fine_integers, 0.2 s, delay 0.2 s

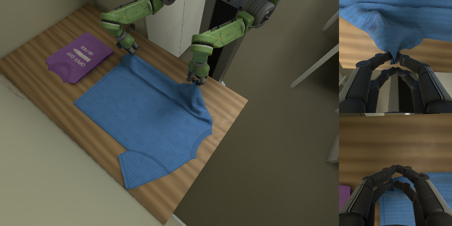R 401 -279 814, -34 -2 -94, -6 100 0, 0, tips 18 -3 147, 18 6 148, -18 4 145, -18 -12 145. L 350 141 873, -16 -1 -99, 10 -100 0, 0, tips 18 4 147, 18 -11 146, -18 -5 148, -18 5 147. Base. Camera 823 369 1576, -32 -27 -91, -67 75 1
40084,-27863,81409,810,-27935,96,0,1842,-310,14684,1842,570,14831,-1842,354,14538,-1842,-1238,14538,34950,14123,87277,31211,1505,-2473,0,1833,408,14678,1842,-1140,14605,-1842,-461,14783,-1842,534,14750,0,0,0

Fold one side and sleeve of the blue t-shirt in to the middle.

38642,-27929,80622,811,-27922,98,0,1842,2778,12500,1842,-4005,11153,-1842,-3511,11567,-1842,2790,11865,31953,13838,86887,31103,2147,-2844,0,1833,-1174,13814,1842,965,13596,-1842,1964,13369,-1842,-1809,13427,2,0,0
